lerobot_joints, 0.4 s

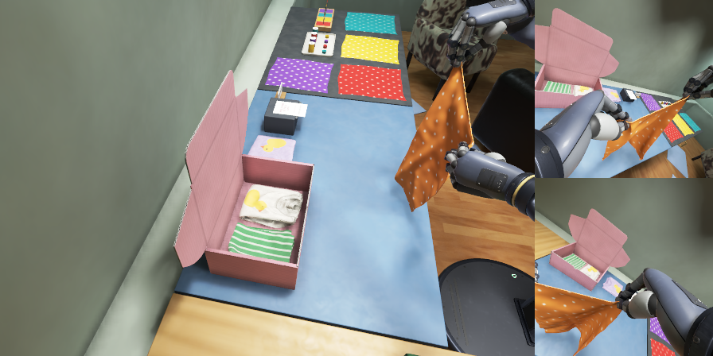R joints 103 31 -60 106 64 -101 62, 540 -92 1230, 22 7 -97, 97 5 22, 0, tips 14 43 124, 22 49 125, 8 51 127, -13 47 121, -28 50 110. L joints 122 62 -120 117 127 -12 50, 522 91 1137, -8 -92 -39, -100 8 0, 0, tips 14 -47 123, 22 -52 126, 5 -53 128, -12 -47 121, -28 -49 110. Torso joints 652. Base. Camera 811 648 1588, 14 -66 -73, -98 -19 -1
{"right_j1.pos": 103.2, "right_j2.pos": 31.5, "right_j3.pos": -59.7, "right_j4.pos": 105.5, "right_j5.pos": 64.3, "right_j6.pos": -101.3, "right_j7.pos": 62.4, "right_grip.pos": 0, "right_thumb_x.pos": 14.3, "right_thumb_y.pos": 42.7, "right_thumb_z.pos": 124.4, "right_index_x.pos": 21.9, "right_index_y.pos": 48.9, "right_index_z.pos": 125.2, "right_middle_x.pos": 8.4, "right_middle_y.pos": 51.4, "right_middle_z.pos": 127.0, "right_ring_x.pos": -12.6, "right_ring_y.pos": 47.1, "right_ring_z.pos": 121.4, "right_little_x.pos": -27.9, "right_little_y.pos": 49.5, "right_little_z.pos": 109.6, "left_j1.pos": 122.0, "left_j2.pos": 61.8, "left_j3.pos": -119.7, "left_j4.pos": 116.6, "left_j5.pos": 127.0, "left_j6.pos": -12.1, "left_j7.pos": 49.9, "left_grip.pos": 0, "left_thumb_x.pos": 13.6, "left_thumb_y.pos": -47.1, "left_thumb_z.pos": 122.6, "left_index_x.pos": 22.0, "left_index_y.pos": -52.3, "left_index_z.pos": 126.3, "left_middle_x.pos": 4.9, "left_middle_y.pos": -53.0, "left_middle_z.pos": 127.7, "left_ring_x.pos": -12.5, "left_ring_y.pos": -47.1, "left_ring_z.pos": 121.2, "left_little_x.pos": -28.0, "left_little_y.pos": -48.8, "left_little_z.pos": 109.6, "t1.pos": 651.5, "forward.pos": 0.0, "left.pos": 0.0, "turn_left.pos": 0.0}

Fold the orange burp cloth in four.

{"right_j1.pos": 100.5, "right_j2.pos": 34.8, "right_j3.pos": -55.4, "right_j4.pos": 110.2, "right_j5.pos": 71.6, "right_j6.pos": -102.3, "right_j7.pos": 65.5, "right_grip.pos": 0, "right_thumb_x.pos": 20.3, "right_thumb_y.pos": 80.4, "right_thumb_z.pos": 101.5, "right_index_x.pos": 18.2, "right_index_y.pos": 26.6, "right_index_z.pos": 113.6, "right_middle_x.pos": 4.8, "right_middle_y.pos": 38.1, "right_middle_z.pos": 119.4, "right_ring_x.pos": -12.6, "right_ring_y.pos": 47.4, "right_ring_z.pos": 121.1, "right_little_x.pos": -27.9, "right_little_y.pos": 49.5, "right_little_z.pos": 109.6, "left_j1.pos": 136.6, "left_j2.pos": 61.1, "left_j3.pos": -124.8, "left_j4.pos": 119.4, "left_j5.pos": 115.0, "left_j6.pos": -24.8, "left_j7.pos": 62.5, "left_grip.pos": 0, "left_thumb_x.pos": 20.0, "left_thumb_y.pos": -80.0, "left_thumb_z.pos": 102.3, "left_index_x.pos": 18.6, "left_index_y.pos": -26.9, "left_index_z.pos": 113.8, "left_middle_x.pos": 5.0, "left_middle_y.pos": -37.1, "left_middle_z.pos": 119.0, "left_ring_x.pos": -12.4, "left_ring_y.pos": -48.0, "left_ring_z.pos": 121.1, "left_little_x.pos": -27.8, "left_little_y.pos": -49.6, "left_little_z.pos": 109.6, "t1.pos": 652.4, "forward.pos": -0.2, "left.pos": 0.0, "turn_left.pos": 0.0}
